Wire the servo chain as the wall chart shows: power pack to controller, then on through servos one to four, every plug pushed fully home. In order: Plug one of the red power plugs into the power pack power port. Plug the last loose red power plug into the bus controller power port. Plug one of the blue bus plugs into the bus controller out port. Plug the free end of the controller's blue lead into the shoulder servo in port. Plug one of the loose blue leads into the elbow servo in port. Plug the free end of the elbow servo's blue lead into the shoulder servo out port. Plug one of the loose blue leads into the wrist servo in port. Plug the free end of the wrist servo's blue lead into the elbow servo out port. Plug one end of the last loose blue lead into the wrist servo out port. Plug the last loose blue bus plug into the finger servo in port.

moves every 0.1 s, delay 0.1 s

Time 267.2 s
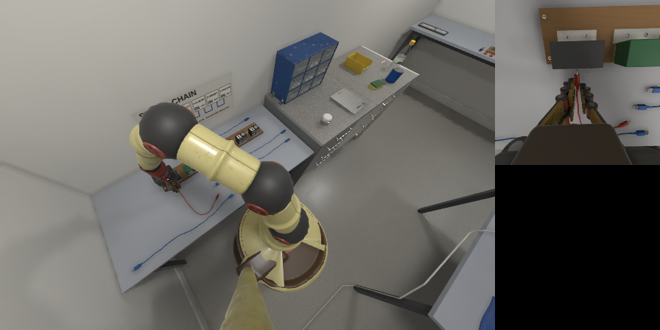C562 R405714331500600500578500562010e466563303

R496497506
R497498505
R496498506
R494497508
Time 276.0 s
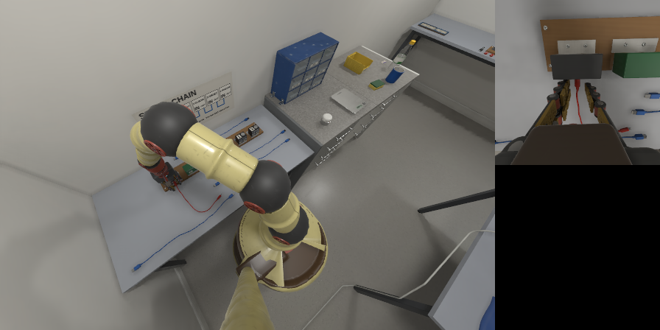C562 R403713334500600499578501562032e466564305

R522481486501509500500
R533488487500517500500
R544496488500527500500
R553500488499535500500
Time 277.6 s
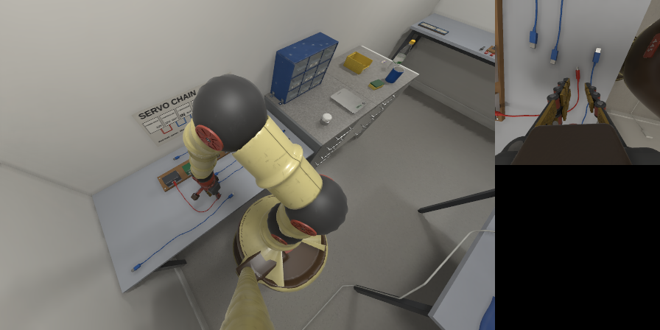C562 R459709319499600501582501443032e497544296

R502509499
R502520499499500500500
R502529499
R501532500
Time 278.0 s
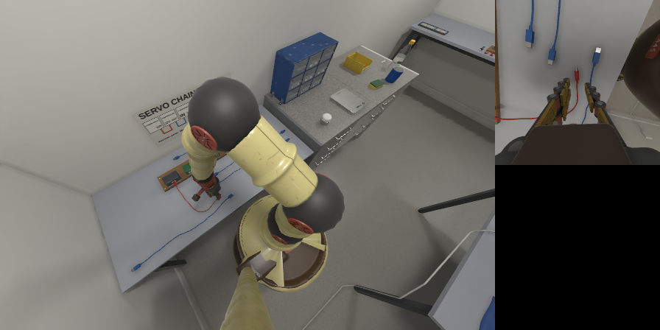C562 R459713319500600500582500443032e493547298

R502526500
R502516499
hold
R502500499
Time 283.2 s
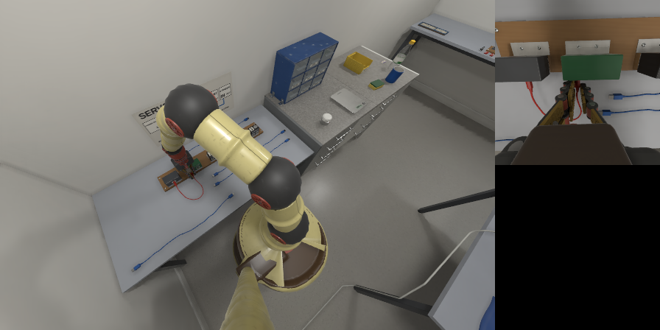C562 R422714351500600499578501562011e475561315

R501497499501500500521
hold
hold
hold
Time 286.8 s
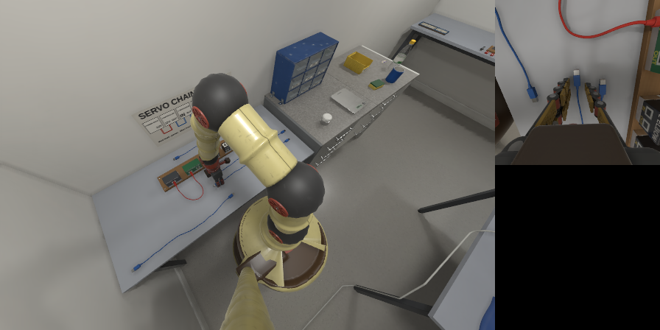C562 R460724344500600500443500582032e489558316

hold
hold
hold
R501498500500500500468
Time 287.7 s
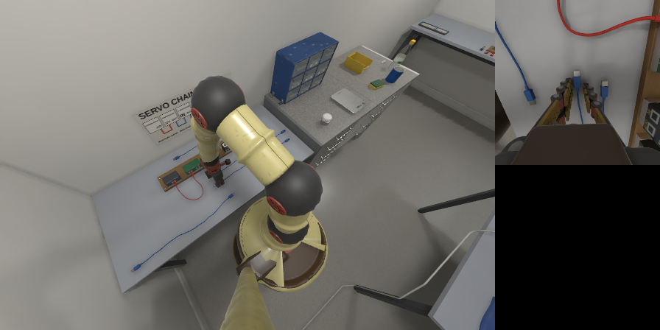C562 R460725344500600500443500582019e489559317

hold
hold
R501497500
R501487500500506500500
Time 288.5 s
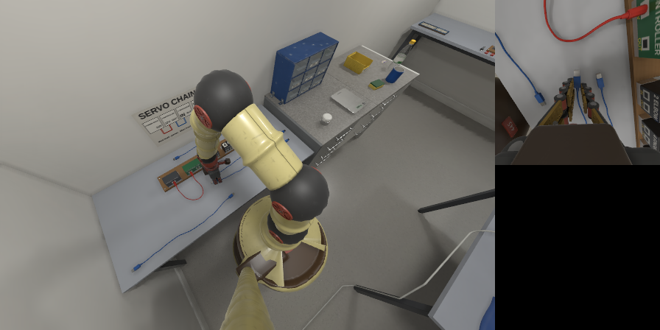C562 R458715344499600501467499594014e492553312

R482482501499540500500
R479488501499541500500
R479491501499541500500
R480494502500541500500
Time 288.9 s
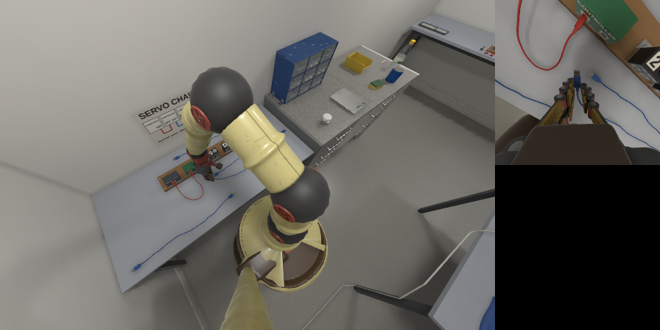C562 R448708344500600500534500594014e492550308

R480499505500540501500
R481510511500534501500
R482519517500525500500
R486515518500514500500
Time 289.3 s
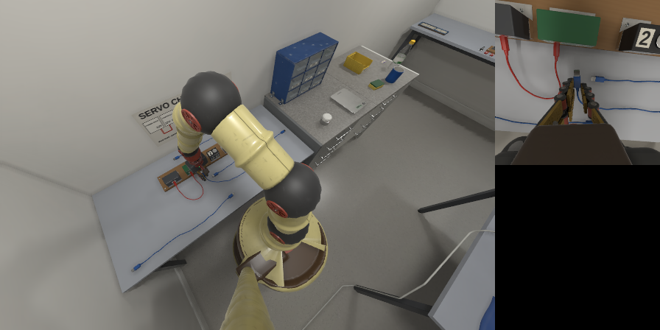C562 R440711348501600500573500569014e487553311

R490505515501506501500
R496498507
hold
R502498499
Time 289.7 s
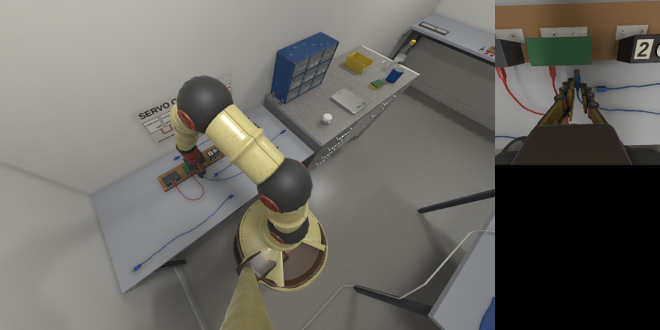C562 R437714352500600500579500562014e483558314

hold
hold
hold
R499498503
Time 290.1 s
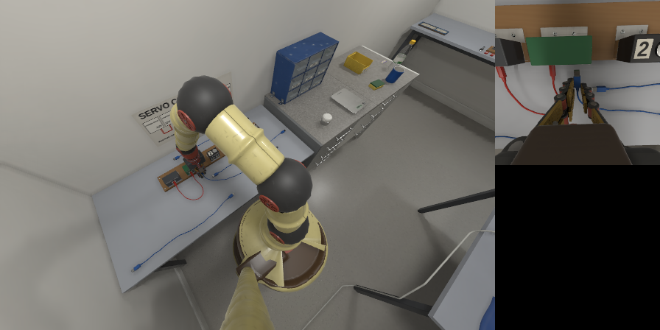C562 R437714352500600500578500562014e483558315

R496498506500500501500
R495499507
R496499506
R497498506
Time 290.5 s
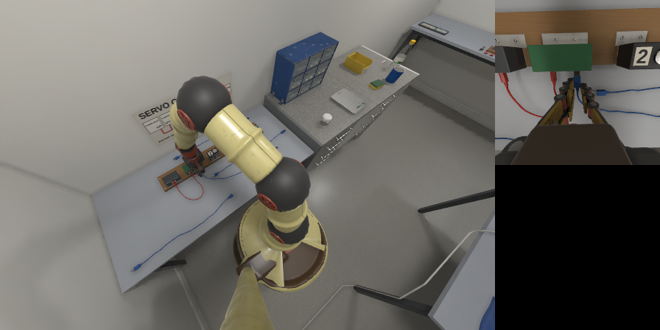C562 R434714355500600500578500562014e482559316

R497498505
R496498506
R495497508
R494496509
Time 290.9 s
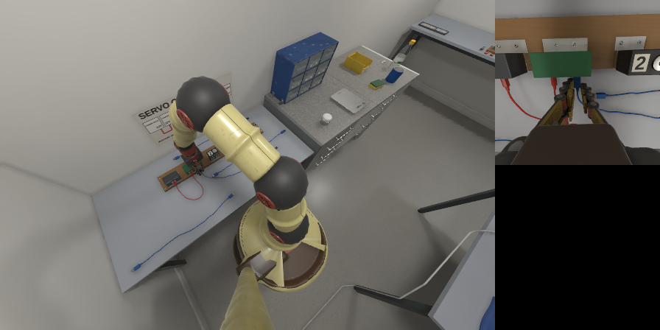C562 R433714357500600500578500562014e481560318

R493495511
R493495510
R495495507
R497497504
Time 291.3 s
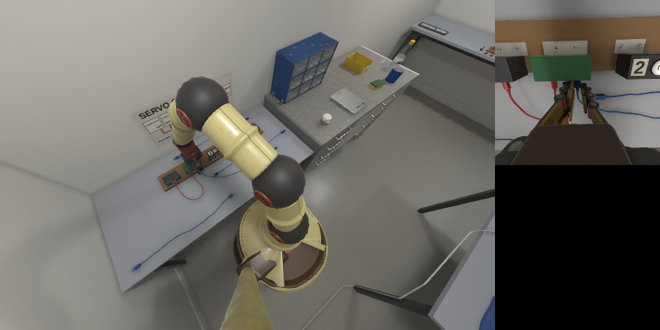C562 R432714359501600498578500562014e480561320

R500498500
hold
R501498500
hold
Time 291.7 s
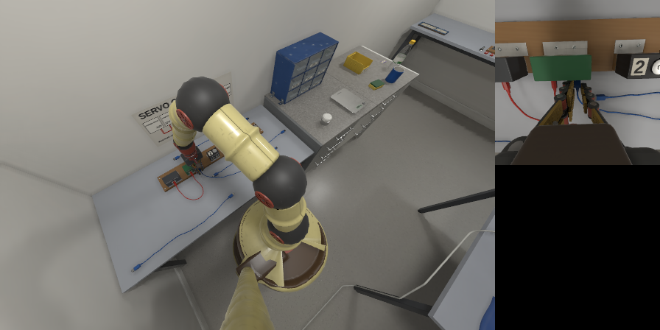C562 R432714358500600500578500562014e481560318

hold
R502498499500500500500
hold
hold
hold
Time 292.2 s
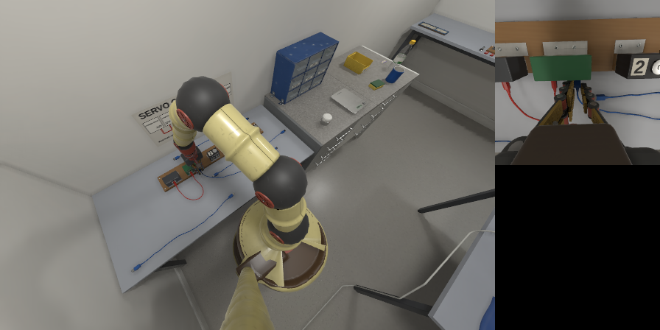C562 R433714358500600500578500562014e481560318

R501498499500500500518
hold
hold
hold
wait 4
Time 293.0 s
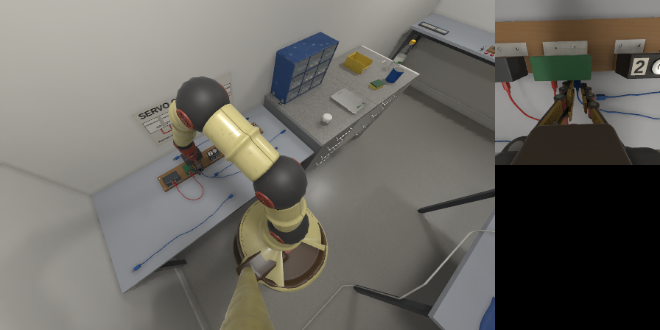C562 R432714357500600500579500562017e481560317

hold
hold
R503495498
R507486493
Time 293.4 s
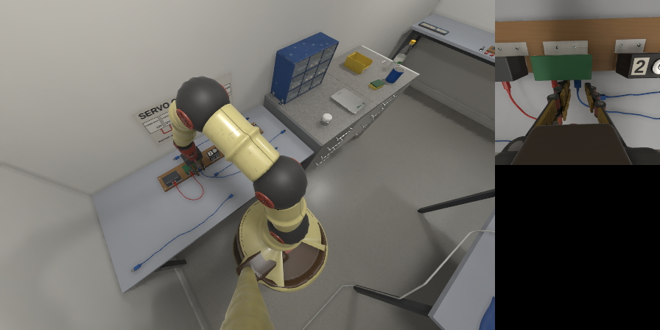C562 R432714357500600500578500562032e481559317

R513480491500501501500
R520480495500504501500
R529485505500509500500
R540491518500515499500
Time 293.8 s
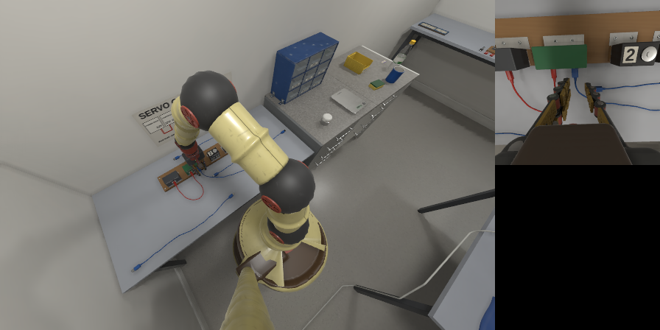C562 R437708355499600500580501560032e487554314

R550494527500520499500
R555494530500522500500
R557493530500523500500
R557493531500523499500
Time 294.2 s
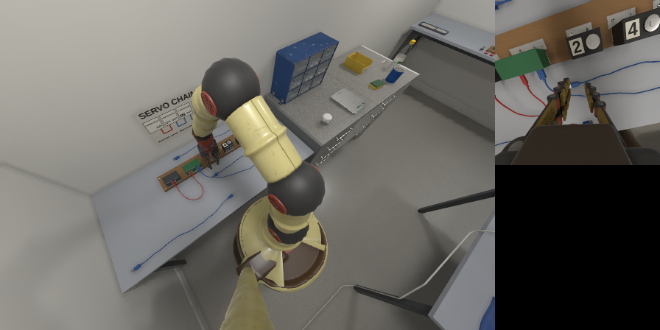C562 R457705365499600500593501536032e498550317

R557494531500523499500
R557494531500523499500
R557494532500523499500
R557493532501523499500
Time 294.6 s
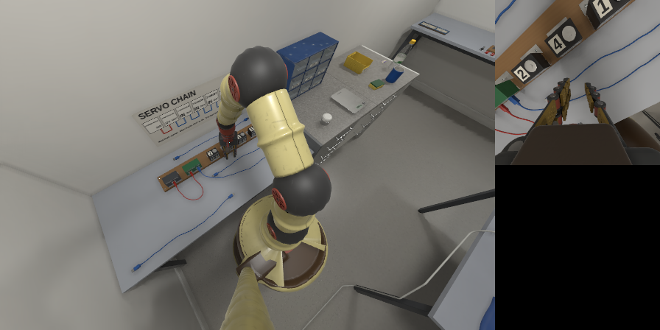C562 R483702380498600499600502498032e513549324

R557494532501522498500
R557494531500522498500
R557493531500523499500
R557493532501523499500
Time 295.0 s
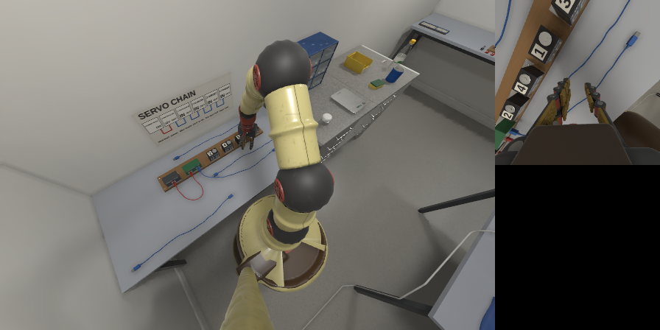C562 R504700393498600499595501470032e521549329

R557493532501523499500
R556494532500523499500
R554493530500522498500
R549494527501520498500
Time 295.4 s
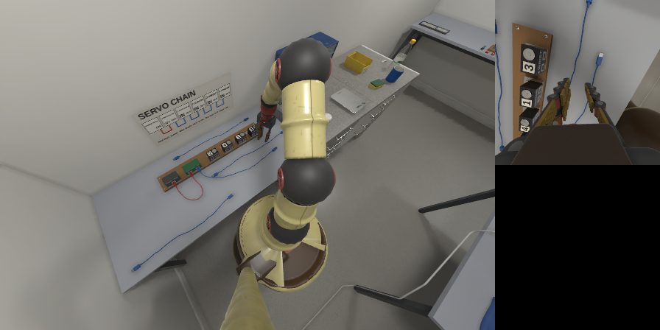C562 R528698407498600500579502439032e533552335

R539494522501517499500
R526496514500511499500
R514497508501506499500
R505498503
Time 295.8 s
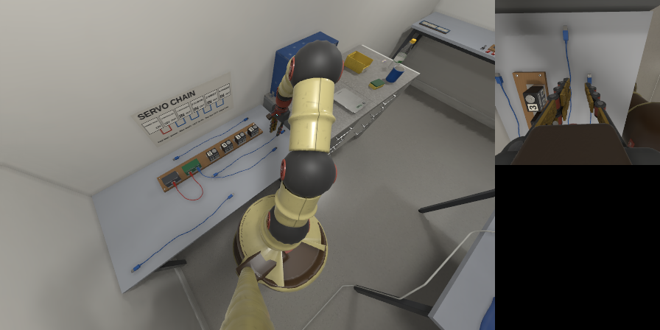C562 R545697416498600499562501422032e540555339

hold
R500498499500500499500
hold
hold
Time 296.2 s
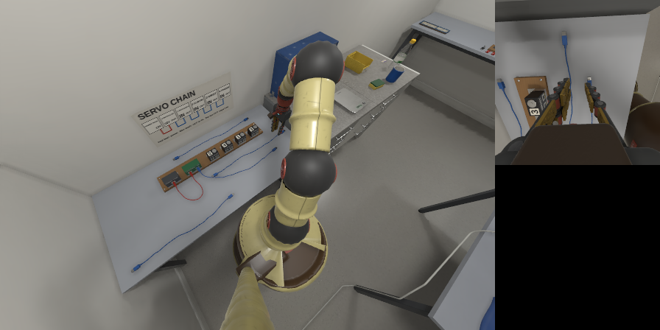C562 R546697417499600500561501420032e541555340

hold
hold
R499498497
R498498497
hold
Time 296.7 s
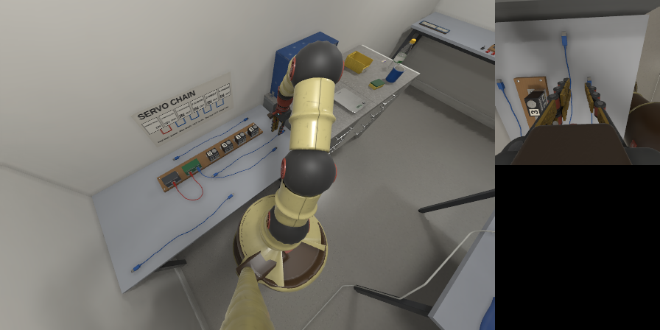C562 R546697417499600500561501420032e541555340

hold
hold
R499508492500499500500
R497520483
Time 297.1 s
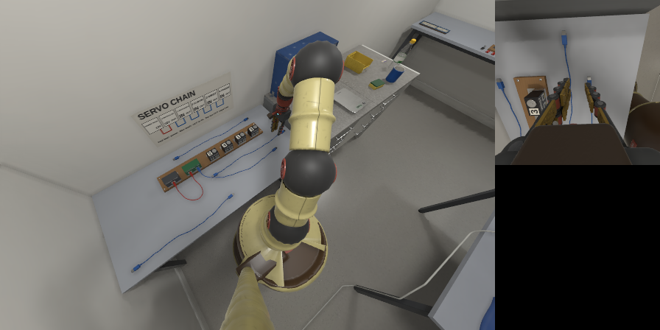C562 R546697417499600500561501421032e540555340

R495534473501497500500
R494542468501496500500
R494545470501497500500
R495541477500498500500
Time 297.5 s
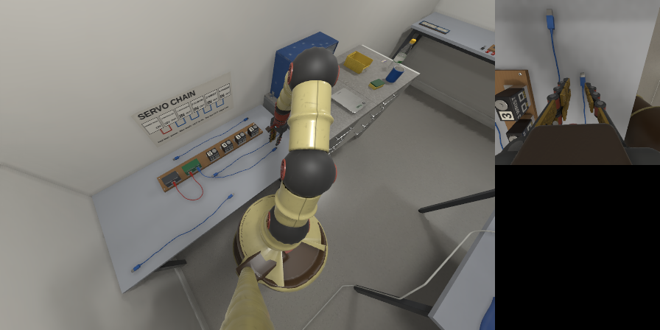C562 R544713406499600500564501423032e540559341

R497530487500499500500
R499519495
R500508498
hold
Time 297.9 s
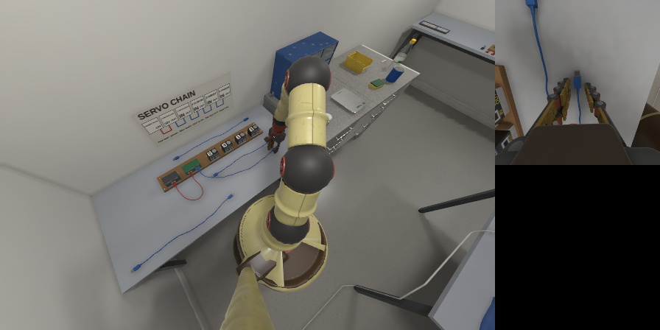C562 R543725401499600500565501424032e540566346

hold
hold
R499498499500500500468
hold
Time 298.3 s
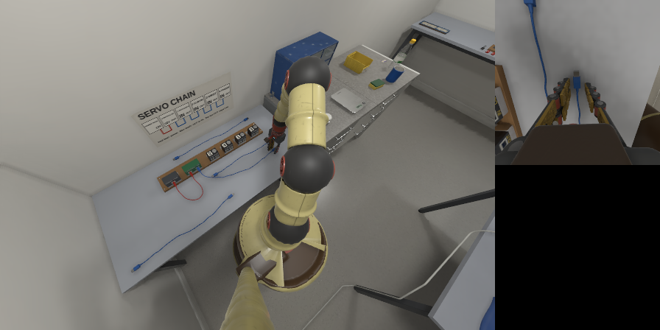C562 R543726401499600500565501424032e540566346

hold
hold
hold
hold
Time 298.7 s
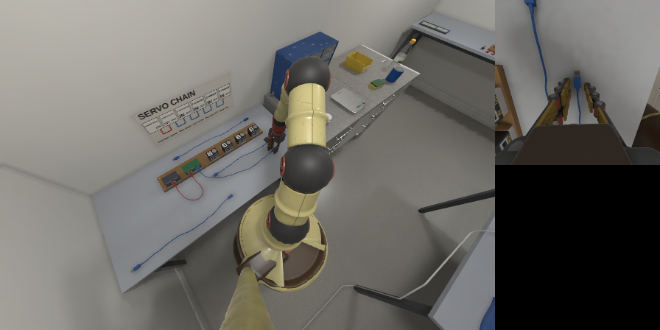C562 R543725401499600500565501424028e540566346

hold
hold
hold
hold
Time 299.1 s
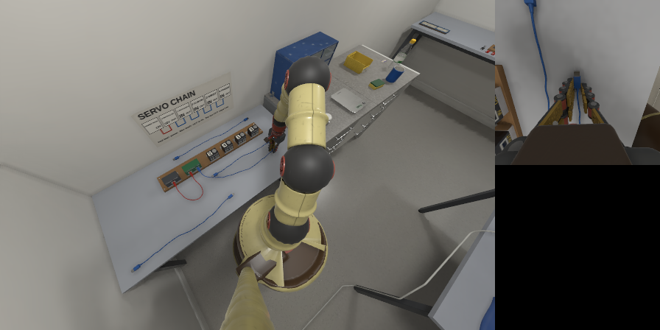C562 R543725401499600500565501424014e540566346

R500497499500499500500
R500489498500494500500
R498479498501488500500
R491469496501480500500
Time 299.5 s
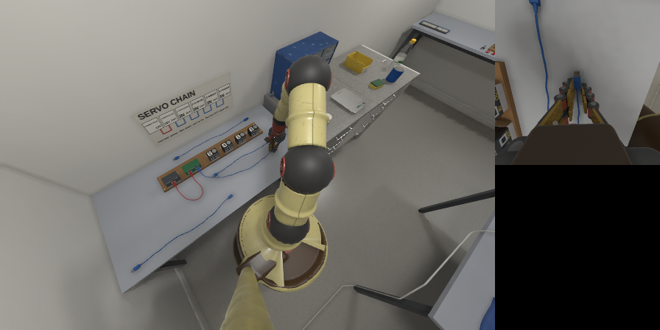C562 R543723401499600500570501428014e540565345

R482466494500472500500
R471473492499466499500
R462482491500464499500
R457488489500464500500
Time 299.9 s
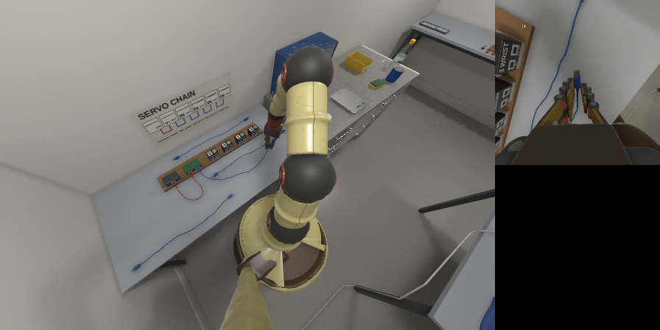C562 R534711399500600501593500464014e535557338

R455489488499463501500
R455490487499463501500
R456492489500464501500
R460498493500465501500
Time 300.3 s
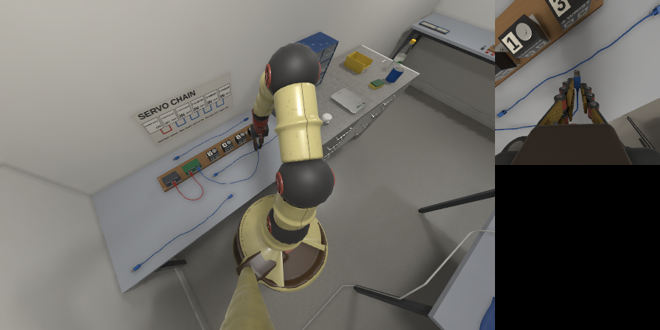C562 R515707394500600500598500518014e526553333

R464506499500468500500
R473515508500475501500
R481518515500482501500
R488512516500490501500
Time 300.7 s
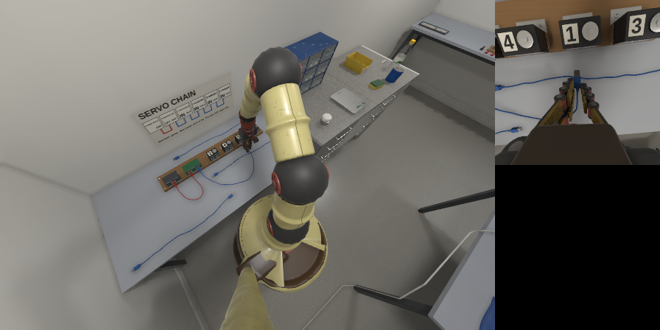C562 R501713396500600500580500560014e517558337

R492503512
R496498504
hold
hold
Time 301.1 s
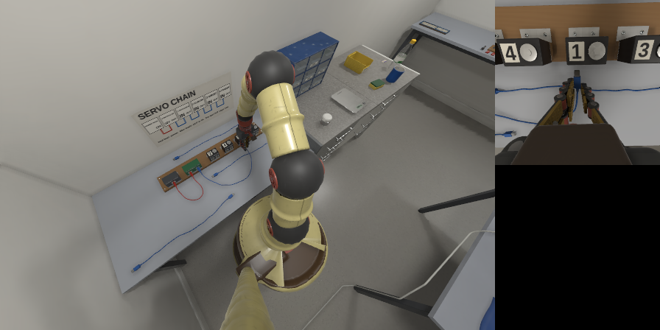C562 R498714399500600500578500562014e516559339

R500499500
hold
R498499503
R497499506
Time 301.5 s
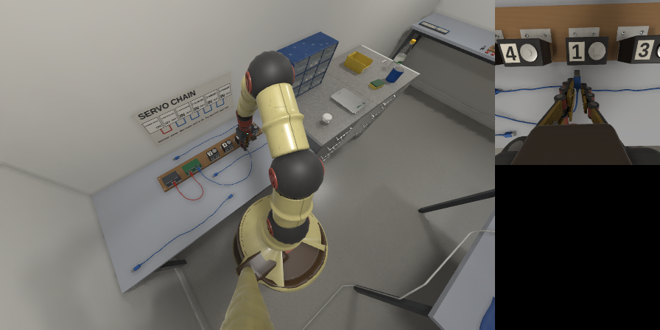C562 R498714400499600500578500562014e516560339

R496499507
R496499506
R495498506
R496498505
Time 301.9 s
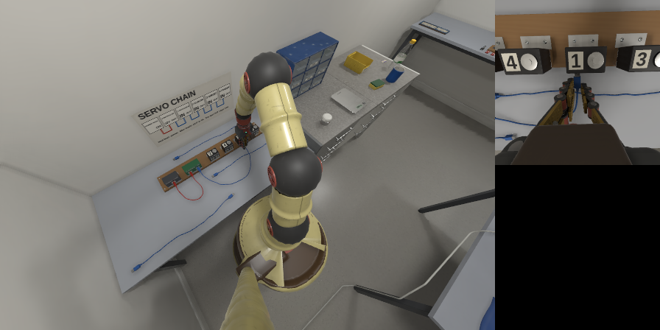C562 R496714403500600500578500562014e515561341

R496498506
R495497507
R494496509
R492495511
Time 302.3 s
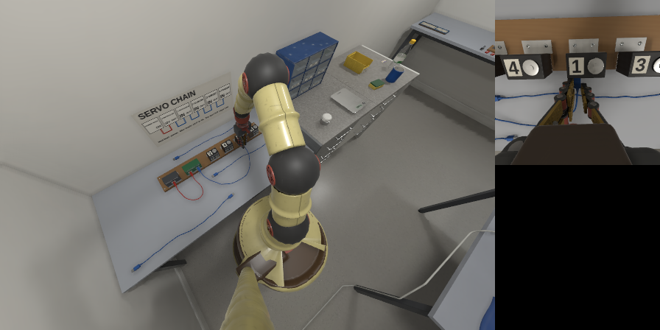C562 R494714405500600499578501562014e513562343

hold
hold
R498497504
R500498500
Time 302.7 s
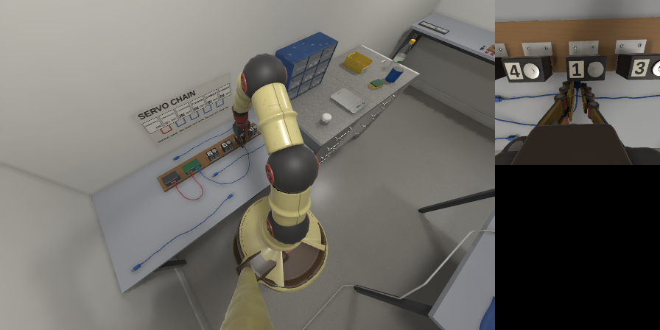C562 R493714406500600498578501562014e512563344

R501499500
R500498500
R500498500
hold
R500498499500500500500
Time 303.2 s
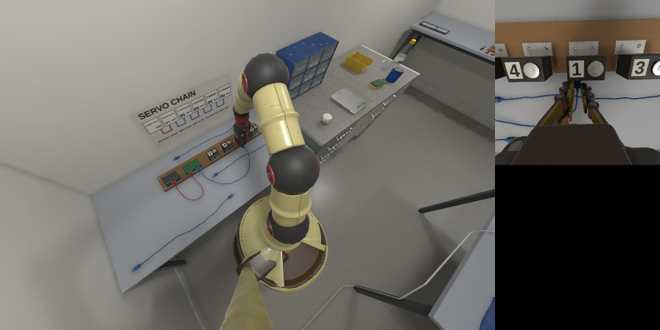C562 R494714405500600500578500562014e514562342

hold
hold
hold
R501498499501500500518
hold
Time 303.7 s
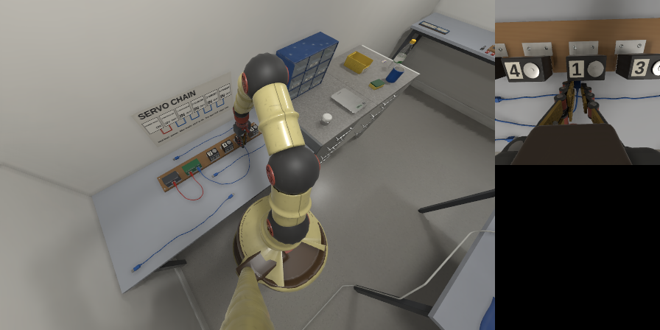C562 R494714405500600499578500562014e514562342

hold
hold
hold
hold
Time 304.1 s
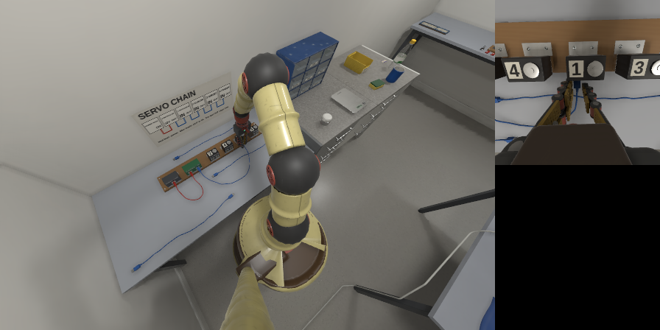C562 R494714405500600500578500562024e514562342

R500498498
R503492494
R507484489501500501500
R505481485501496501500
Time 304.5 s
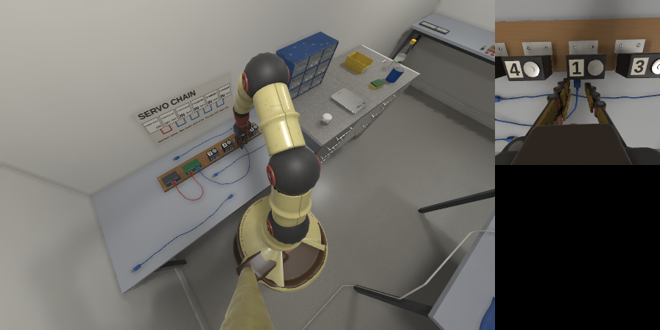C562 R495713404500600500578500562032e514561341

R499484480500490500500
R487491476500480500500
R476497473500470500500
R470500469500464499500
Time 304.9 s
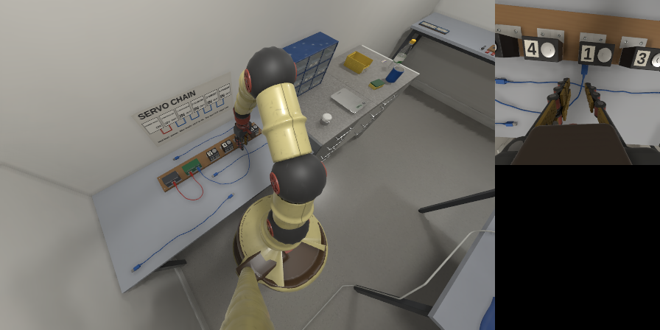C562 R493707397499600501567500574032e514555334

R468500467500462499500
R468500467500462500500
R469500467499462501500
R469500468499462501500
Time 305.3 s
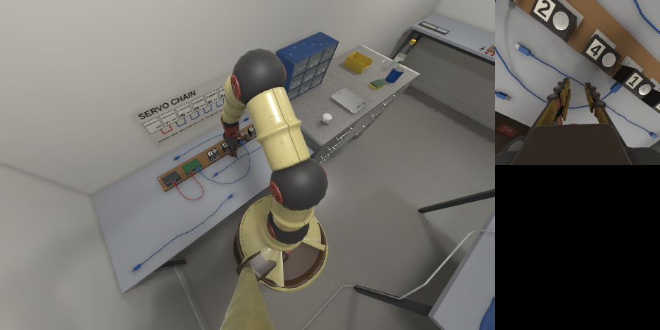C562 R481708383500600501518499598032e508553327

R470501468500462500500
R471501470500464500500
R473500472500467501500
R481499479499475501500
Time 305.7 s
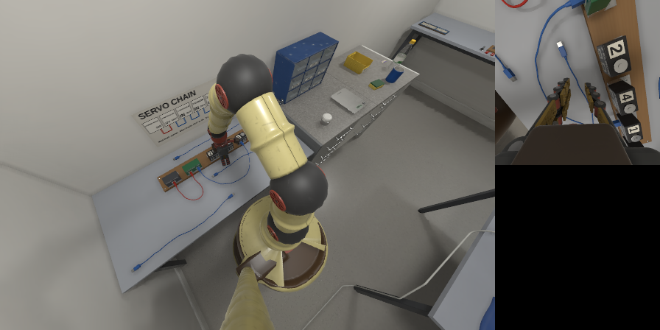C562 R466709368500600502457499590032e500552319

R489499487499485501500
R496499495500493501500
hold
hold
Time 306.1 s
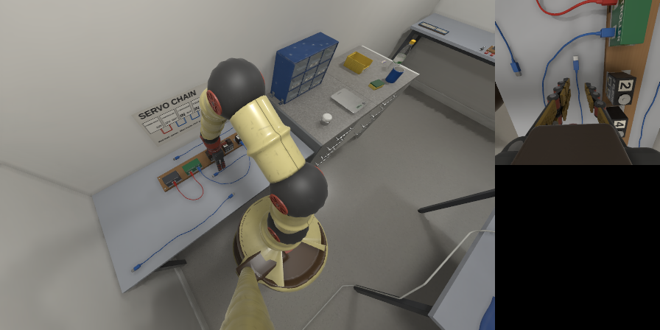C562 R461709363499600502440498580032e498551318

hold
hold
hold
R502499501
hold
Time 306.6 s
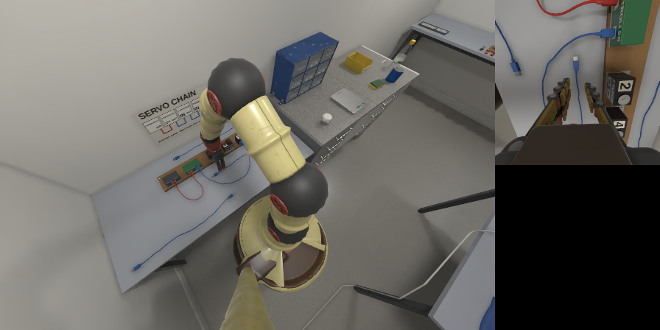C562 R461709363499600501440498580032e498551318

hold
hold
R496507495499500500500
R491518491499501500500
